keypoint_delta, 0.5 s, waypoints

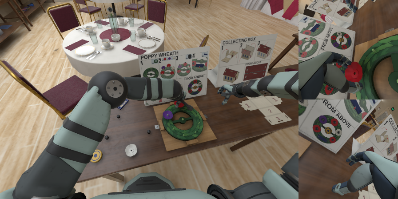R 404 508 412, -1 100 0, 15 0 99, 67, tips 13 0 104, 20 79 105, 5 79 105, -8 34 56. L 170 537 399, 0 100 1, -56 1 -83, 50, tips 13 -5 104, 20 -68 105, 5 -68 105, -8 -35 48. Base. Camera 604, 0 79 62, 100 0 0

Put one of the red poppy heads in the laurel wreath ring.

R500500500t500500500i500500500m500500500r500500499 L497502500508500513492500489t500491500i499505499m500503500r500500500 B500500500
